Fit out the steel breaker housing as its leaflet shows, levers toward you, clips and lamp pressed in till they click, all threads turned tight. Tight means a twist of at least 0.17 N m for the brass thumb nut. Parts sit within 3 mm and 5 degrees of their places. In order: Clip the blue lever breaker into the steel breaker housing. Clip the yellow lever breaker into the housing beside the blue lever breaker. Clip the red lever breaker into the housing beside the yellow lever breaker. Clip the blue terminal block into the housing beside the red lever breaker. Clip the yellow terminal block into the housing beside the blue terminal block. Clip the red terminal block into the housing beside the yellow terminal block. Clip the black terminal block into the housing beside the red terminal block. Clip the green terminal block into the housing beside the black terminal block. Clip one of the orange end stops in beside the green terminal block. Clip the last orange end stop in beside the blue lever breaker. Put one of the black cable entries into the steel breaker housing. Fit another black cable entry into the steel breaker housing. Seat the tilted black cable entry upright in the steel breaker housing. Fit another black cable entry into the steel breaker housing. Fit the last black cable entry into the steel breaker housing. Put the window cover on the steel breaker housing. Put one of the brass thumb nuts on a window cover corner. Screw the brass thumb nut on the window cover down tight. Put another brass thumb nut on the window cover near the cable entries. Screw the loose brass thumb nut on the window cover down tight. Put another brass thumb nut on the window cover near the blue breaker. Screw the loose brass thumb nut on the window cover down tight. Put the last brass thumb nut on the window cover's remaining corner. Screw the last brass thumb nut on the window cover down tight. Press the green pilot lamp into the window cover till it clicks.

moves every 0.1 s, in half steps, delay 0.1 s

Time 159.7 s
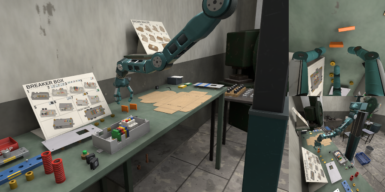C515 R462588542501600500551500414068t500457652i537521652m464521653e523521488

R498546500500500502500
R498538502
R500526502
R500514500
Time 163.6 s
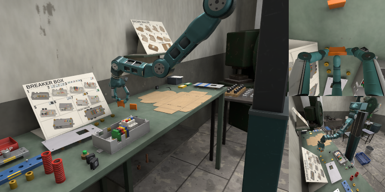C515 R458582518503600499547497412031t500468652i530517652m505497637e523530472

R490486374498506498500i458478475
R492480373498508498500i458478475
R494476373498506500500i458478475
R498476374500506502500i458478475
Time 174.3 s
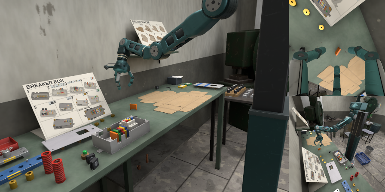C515 R466557542494598519542485590069t500457653i537521653m463521652e523508501

R538450538480562500500
R535450536478562500500
R533452536478562500500
R532456537480560500500
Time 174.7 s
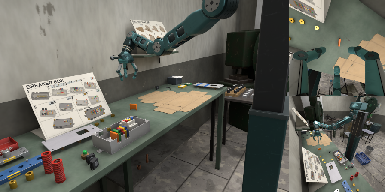C515 R474547549499600504577498564069t500457653i537521653m463521652e528504508

R526460538482558501500
R521466535484554501500
R516474530486546503500
R513480524490536502500
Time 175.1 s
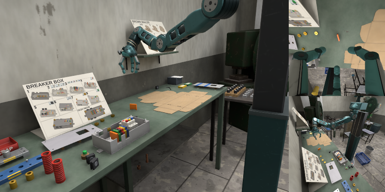C515 R478539556498600492595505529069t500457653i537521653m463521652e532500513

R508488519492526502500
R505492515496518501500
R502496508498510500500
R500498502
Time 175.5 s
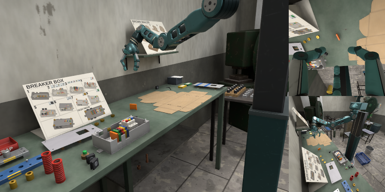C515 R480538559495599488599506515069t500457653i537521653m463521652e533499515

hold
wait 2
R500506500e500506500
R500516500e500516500
R500528500e500530500
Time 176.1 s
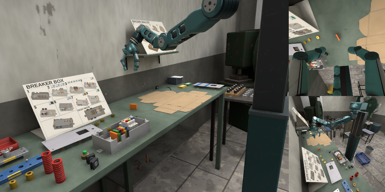C515 R480538559495599489599506515069t500457653i537521653m463521652e533500515

R500538500e500540500
R500548500e500546500
R500556500e502548498
R500552500e502546498
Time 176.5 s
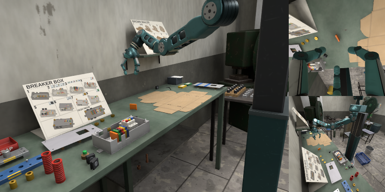C515 R480547559495599488599506515069t500457653i537521653m463521652e534509514

R500544500e500544500
R500540500e500544500
R500542498e500544500
R500544500e500542500
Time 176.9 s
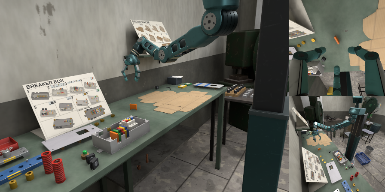C515 R480557559495599489599506515069t500457653i537521653m463521652e534519514

R500542500e500540500
R500538500e500540500
R500538500e500540500
R500540500e500542500
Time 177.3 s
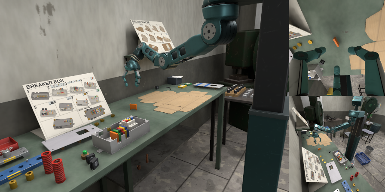C515 R480566559495599489599506515069t500457653i537521653m463521652e534527514

R500542500e500544500
R500542500e500544500
R500544500e500544500
R500544500e500544500
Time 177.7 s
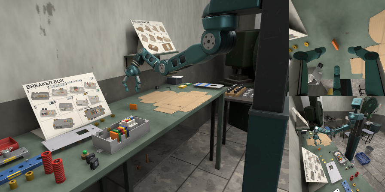C515 R480575559495599489599506515069t500457653i537521653m463521652e534537514

R500542500e500544500
R500536500e500542500
R500524500e498532502
R500512498
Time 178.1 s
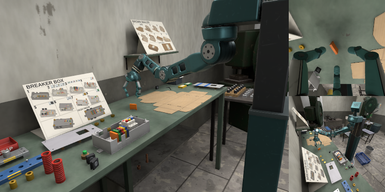C515 R480583559495599489599506515069t500457653i537521653m463521652e533545515

hold
hold
hold
hold
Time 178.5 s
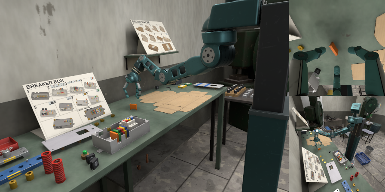C515 R480584559495599489599506515069t500457653i537521653m463521652e533546515

hold
hold
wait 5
R500520502
R500540502500502500500
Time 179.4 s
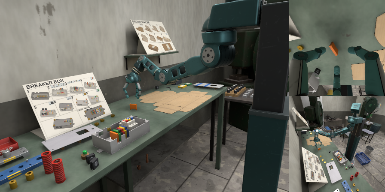C515 R479585559495599489599506515069t500457653i537521653m463521652e534546514

R500550502
R498548502
R498540502
R500528500
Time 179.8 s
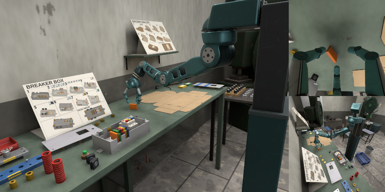C515 R479595560496599488599506514069t500457653i537521653m463521652e534549513

R500512500
R500504500
hold
Rt500503500i498499500m502499500
Rt500509500i493496500m507496500
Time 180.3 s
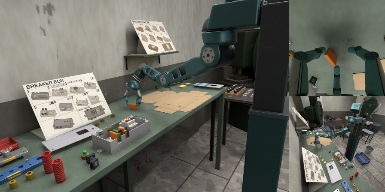C515 R479597560495599489599506514068t500458653i537521653m463521652e534549513

Rt500512500i490494500m510494500
Rt500512500i489494500m510494500
Rt500501500i496498500m501499500
Rt500503498i498499498m505497498
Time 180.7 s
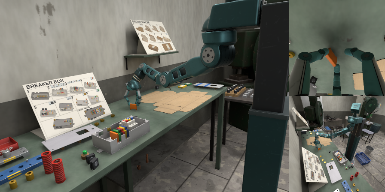C515 R479597560495599489599506514051t500466654i526515653m468518653e534549513

Rt500507497i495497497m510494496
Rt500510496i492496496m513493495
hold
Rt500511497i495497498m513493496
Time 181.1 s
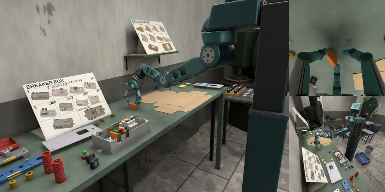C515 R479597560495599489599506514045t500466652i520512649m470518652e534549513

hold
Ri499499500
hold
R500498500
R500490500
R500480500
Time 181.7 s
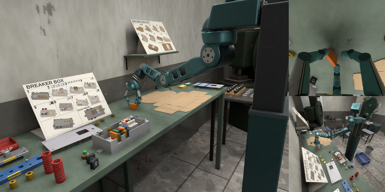C515 R479597560495599488599506514043t500467652i518511648m470518652e534549513

R500472500
R500470500
R500472500
R500478500
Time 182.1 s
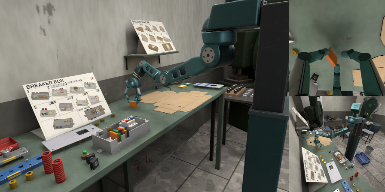C515 R479591560495599489599506514043t500467652i518511648m470518652e534547514

R500488500
hold
hold
hold
R497482494
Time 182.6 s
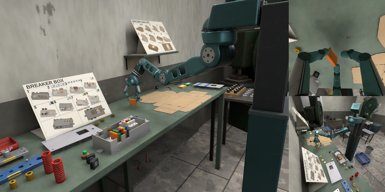C515 R479589560495599489599506514043t500467652i518511648m470518652e534547514

R491464487500498500500
R479456463500494498500
R469464435497492496500
R460480408497488496500
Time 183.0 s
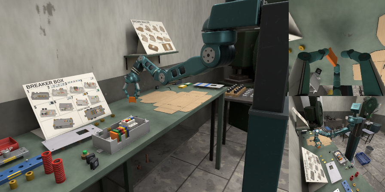C515 R477582554496599488598506517043t500467652i518511648m470518652e530547512

R454492391497486496500
R455496382499486496500
R457494382500486498500
R461488381500488498500
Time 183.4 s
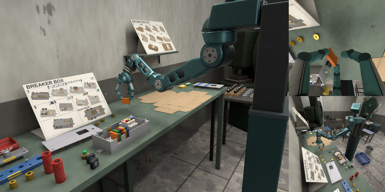C515 R467580532500599488596503526043t500467652i518511648m470518652e523556500

R461480383500488500500
R461476383500488500500
R461476383500488500500
R461478381500488500500
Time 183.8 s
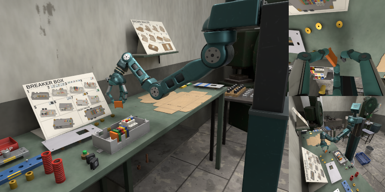C515 R459576507501599488594503535043t500467652i518511648m470518652e516560488

R463482383500488500500
R467486390500490502500
R471488400500490502500
R476488417500492500500
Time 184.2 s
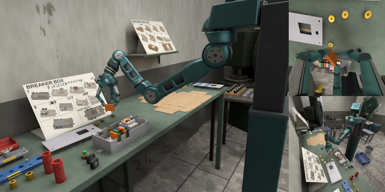C515 R452572483501599489591503542043t500467652i518511648m470518652e510561475

R481488432498494500500
R487492452498496502500
R492494467
R497496484500498500500
